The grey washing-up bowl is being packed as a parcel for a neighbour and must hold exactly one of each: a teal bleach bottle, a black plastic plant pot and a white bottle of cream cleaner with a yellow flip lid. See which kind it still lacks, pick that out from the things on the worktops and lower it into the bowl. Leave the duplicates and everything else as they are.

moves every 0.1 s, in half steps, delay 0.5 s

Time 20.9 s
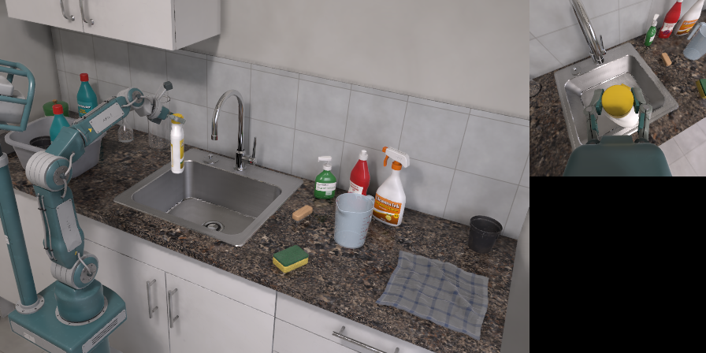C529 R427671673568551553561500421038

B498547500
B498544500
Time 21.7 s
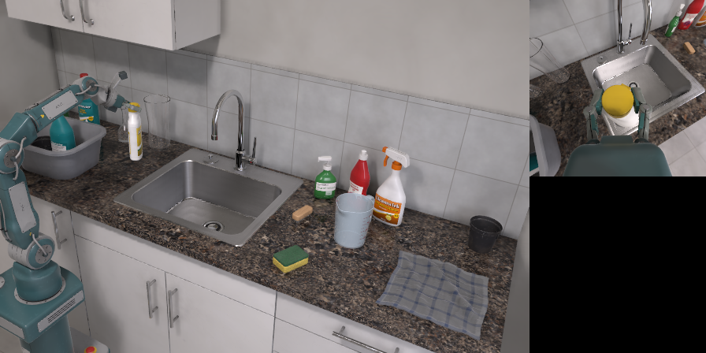C529 R388671693568551553561500421038

B499519500
B499515500
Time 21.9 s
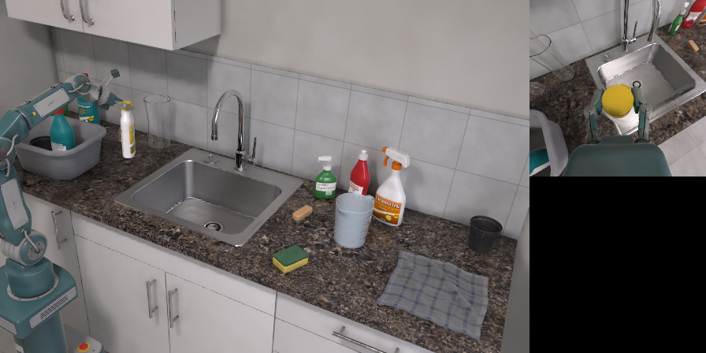C529 R379671698568551552561500421038

B500511500
B500507500
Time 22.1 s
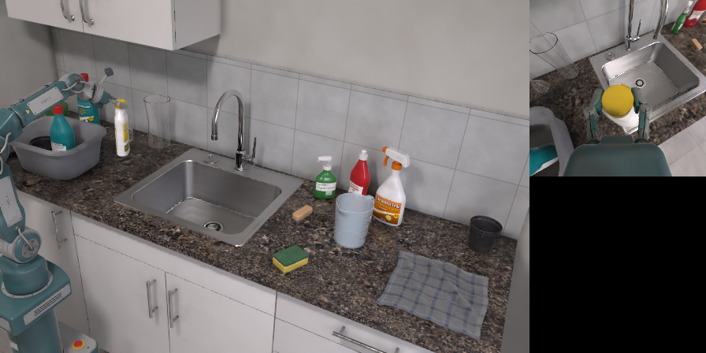C529 R374671700568551552561500421038

hold
hold
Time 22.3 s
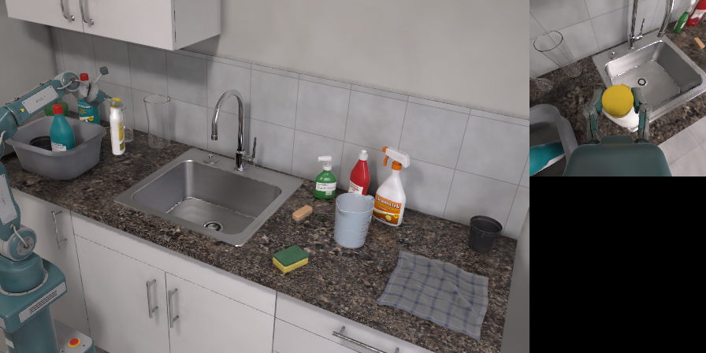C529 R369671702568551552561500421038

hold
hold
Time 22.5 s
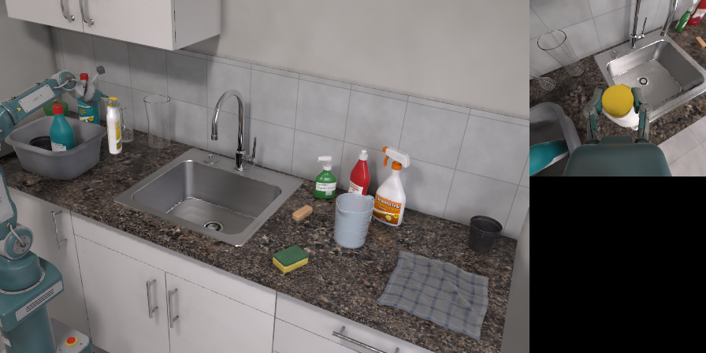C529 R367671704568551552561500421038

hold
R493496505
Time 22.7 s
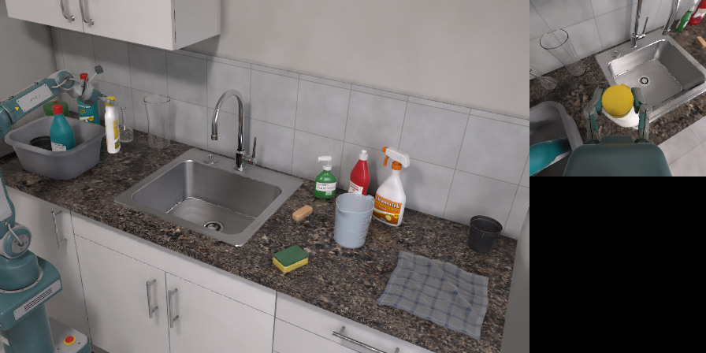C529 R365671705568551552561500421038

R486496514500498500500
R477496528
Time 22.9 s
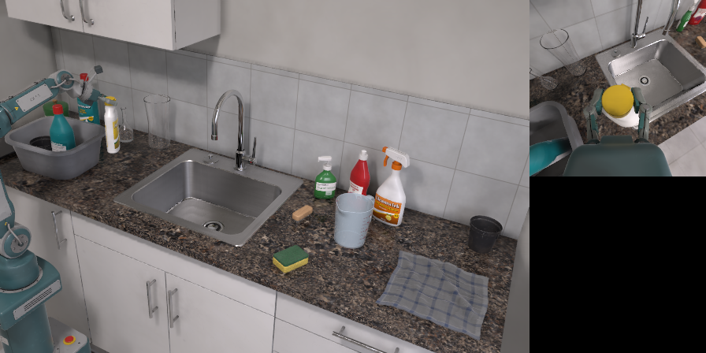C529 R366671704568551552561500421038

R468498543500496500500
R455500562500494500500
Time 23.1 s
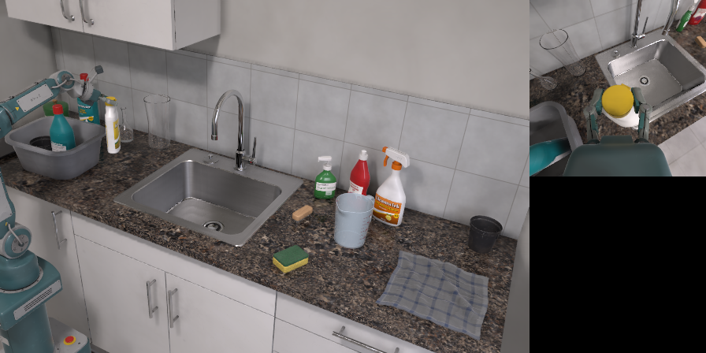C529 R366671704568551552561500421038

R447498572500494500500
R440498580500494500500
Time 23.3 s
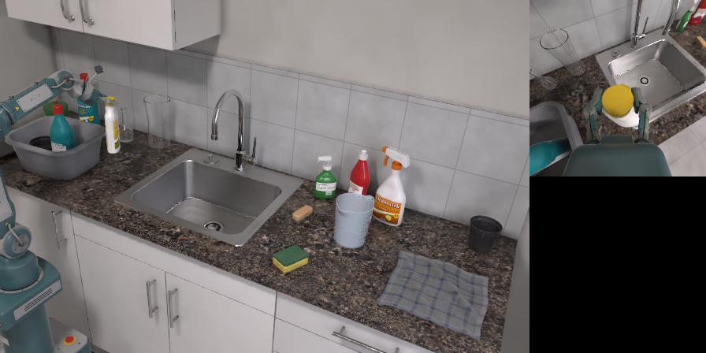C529 R365671705568552553561500421038

R436498582502492501500
R436498582503492500500
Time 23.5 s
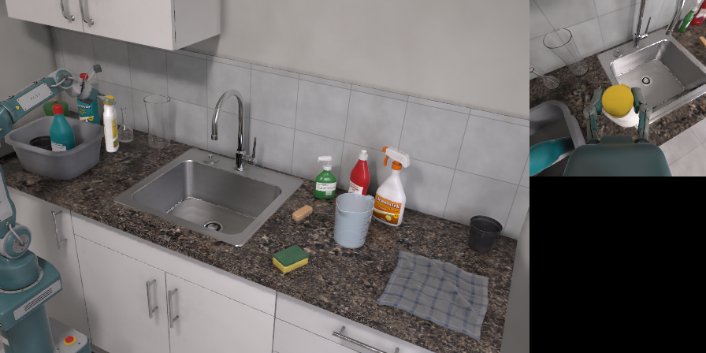C529 R363671708567552553562500421038

R435498581501492498500
R433498580500492500500
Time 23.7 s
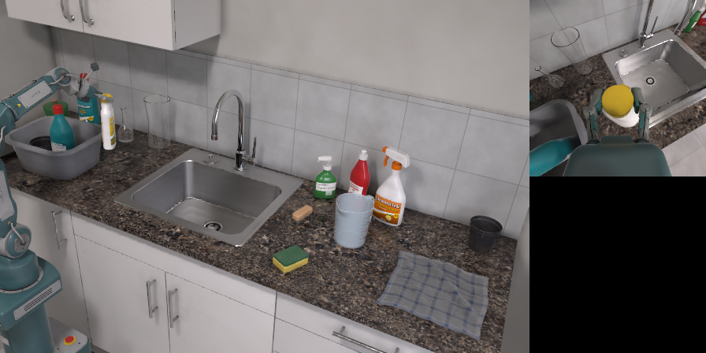C529 R357672717566552554564500423038

R431498576500490500500
R425498571500492500500
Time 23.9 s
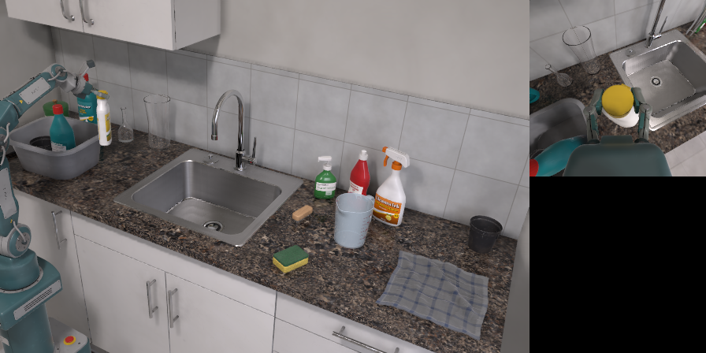C529 R350672726565552556566500424038

R422498565500492500500
R415498557500492500500
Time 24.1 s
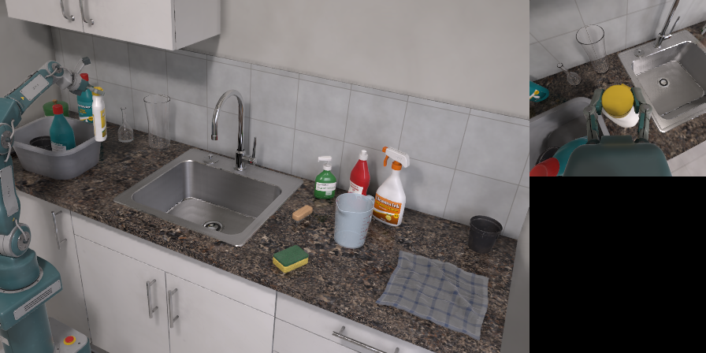C529 R343672736563551558568500426038

R411498549503494500500
R406500540503494500500
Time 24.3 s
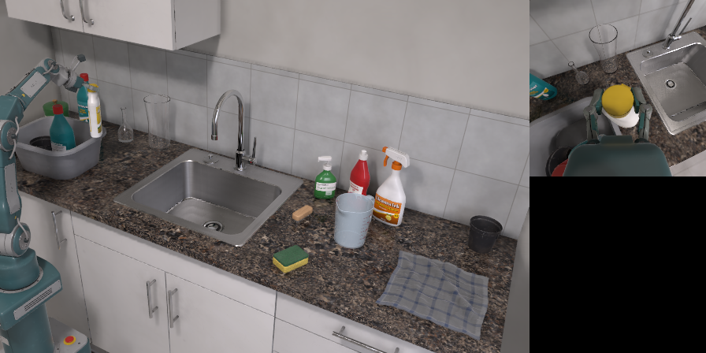C529 R335673745561552560570500428038

R408508534500492500500
R423534525500492500500
